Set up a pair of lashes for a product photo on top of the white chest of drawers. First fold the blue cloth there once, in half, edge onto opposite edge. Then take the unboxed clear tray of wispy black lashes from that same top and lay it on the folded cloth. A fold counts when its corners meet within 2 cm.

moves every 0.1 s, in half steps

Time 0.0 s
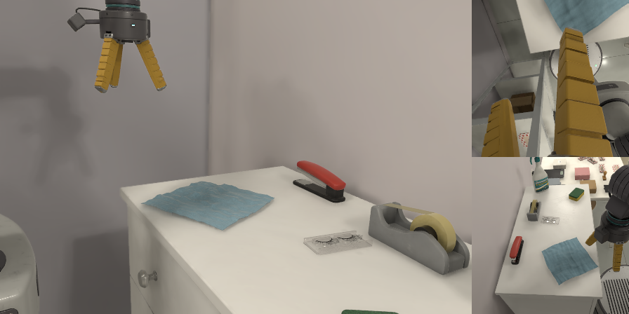C515 R446521455500600500558500418101e419452395

R501500498500500500494
R506506499500502500500
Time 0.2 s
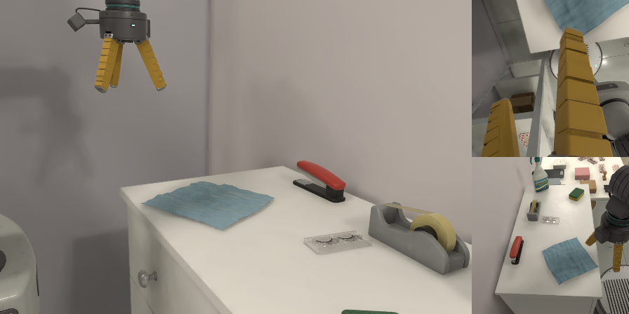C515 R446521456500600500557500418101e419452395

R510514500500508500484
R520532501500516500500
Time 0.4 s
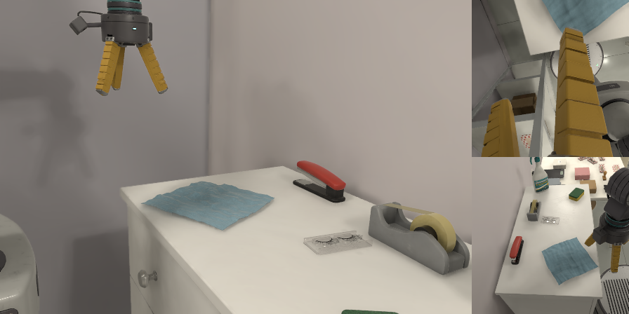C515 R447522456500600500555500417101e419452396

R530550504500524500473
R538562508500530500500
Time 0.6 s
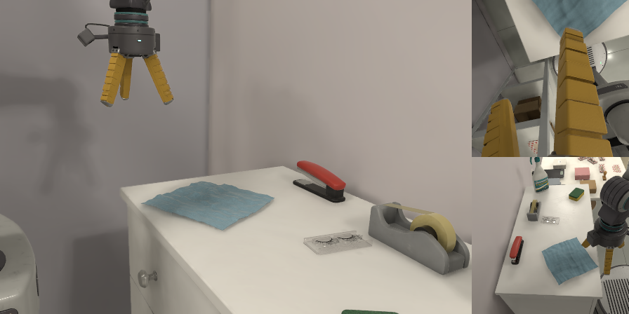C515 R450528456500600500548500412101e421453398

R539568509500532500462
R540572508500534500500
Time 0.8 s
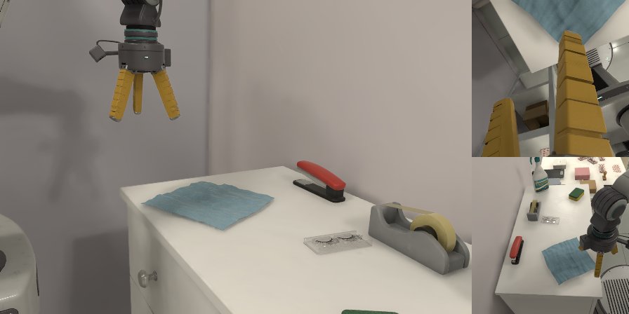C515 R455537458500600499534500406094e424455401

R540576508501534498460
R539576506501532498464
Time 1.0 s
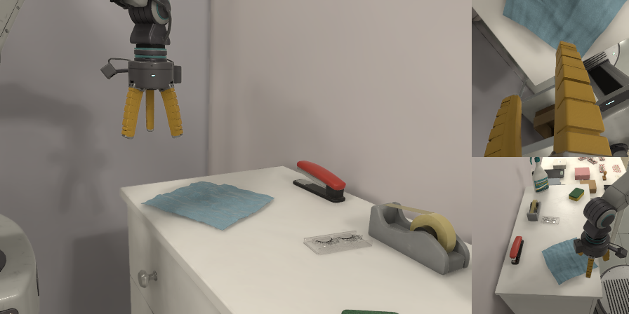C515 R459545459500600500522500402078e427458405

R536574507501530498467
R532572506500528500500
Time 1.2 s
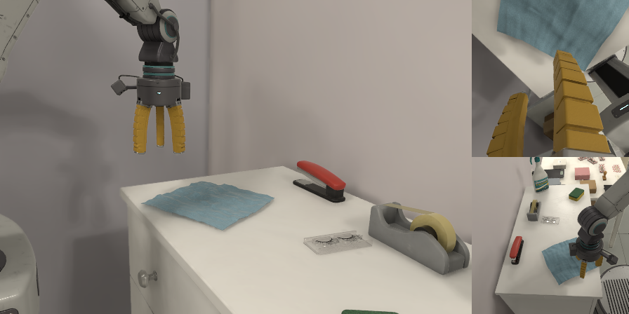C515 R463553459500600500511500401061e431461409

R528570507500524500482
R522566505501520498500
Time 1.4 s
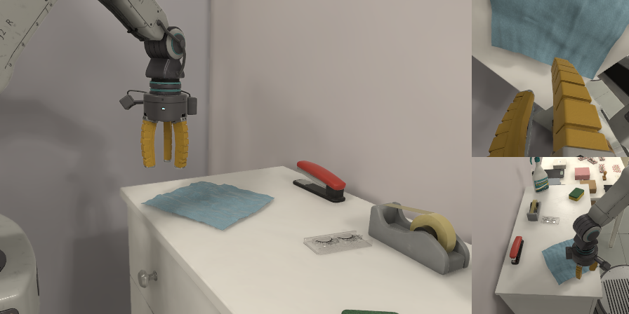C515 R466561460500600499503499400049e434464412

R517562501501516498500
R513550500501510498500
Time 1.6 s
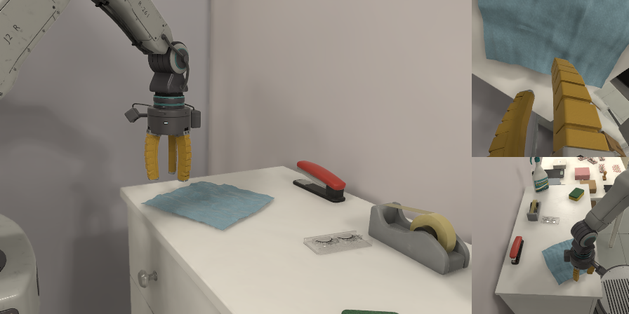C515 R467566461500600500498500400049e437467415

R507536501501506498500
R503520500
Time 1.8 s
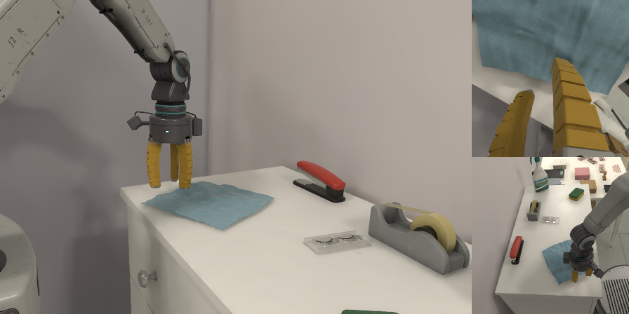C515 R468571461500600500495500400049e438469417

hold
R501500498500500500500
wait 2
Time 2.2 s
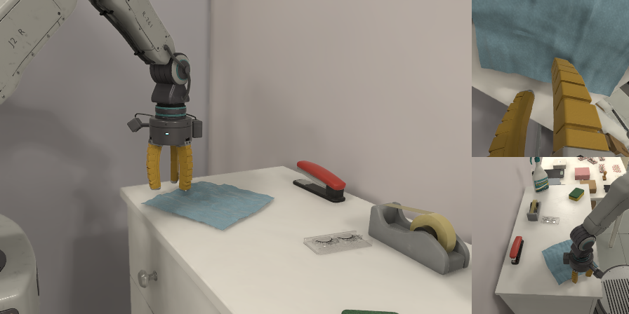C515 R468571461500600500495500400049e438470417

hold
R501498496
hold
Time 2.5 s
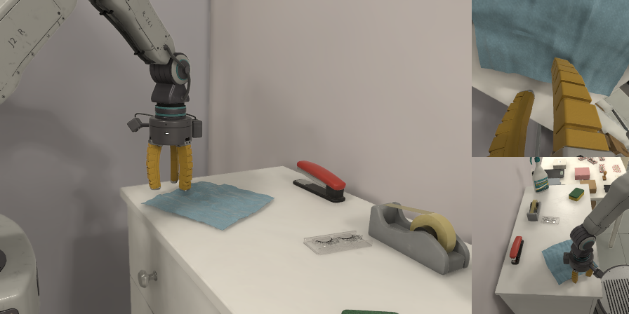C515 R468571461500600500495500400049e438470417

R503498497
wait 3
R501502498
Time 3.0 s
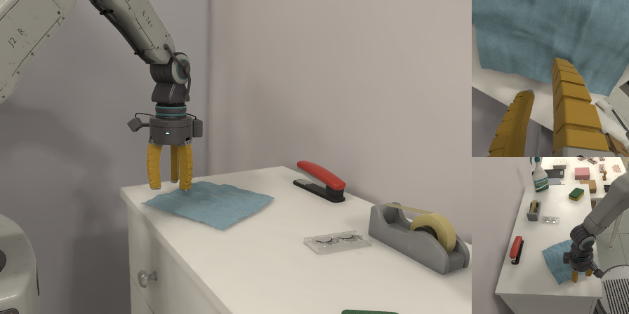C515 R468571461500600500495500400049e438470417

R503506497
R503510497
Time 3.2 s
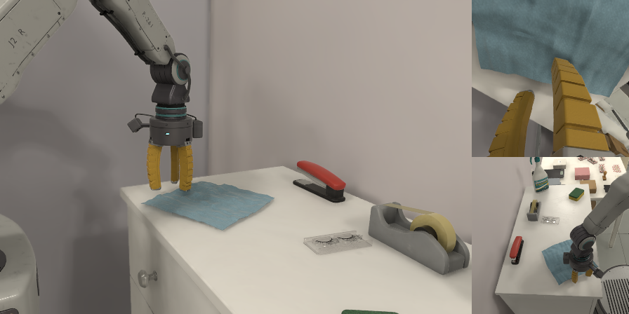C515 R468572461500600500495500400049e439470417

R503510497
R503510500
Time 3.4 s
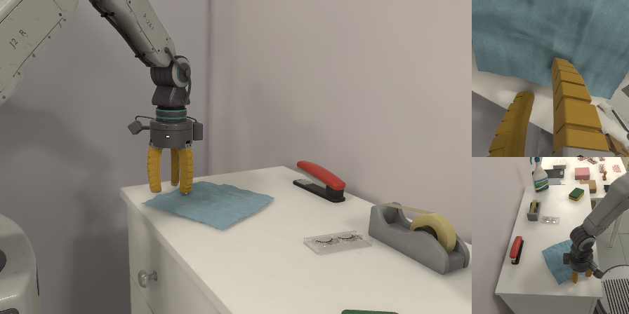C515 R468573460500600500495500400049e439470417

R503510500
R501510498
